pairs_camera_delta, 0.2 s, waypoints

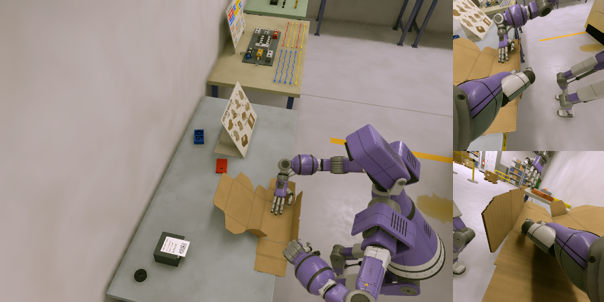R 310 296 1778, 9 87 49, -37 49 -79, 45, tips 55 91 68, 27 144 96, 4 159 95, -19 151 89. L 329 479 1401, 32 80 50, 2 52 -85, 42, tips 60 -92 69, 26 -143 96, 4 -154 102, -18 -146 97. Base. Camera 2202, 2 -71 -71

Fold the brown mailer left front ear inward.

R: position x=+4 y=+5 z=+10 rotation rx=+3.4 ry=+2.1 rz=-1.7 grip=-16 thumb thumb_x=+2 thumb_y=+0 thumb_z=+0 index index_x=+0 index_y=-6 index_z=+6 middle middle_x=-2 middle_y=-12 middle_z=+14 ring ring_x=-2 ring_y=-11 ring_z=+15 | L: position x=+72 y=+30 z=-4 rotation rx=+0.0 ry=+0.1 rz=-0.8 thumb thumb_x=+0 thumb_y=+0 thumb_z=-1 index index_x=+0 index_y=+0 index_z=-1 middle middle_x=+0 middle_y=+0 middle_z=+0 ring ring_x=+0 ring_y=-1 ring_z=-3 | base forward=+0 left=+0 turn_left=+0.0
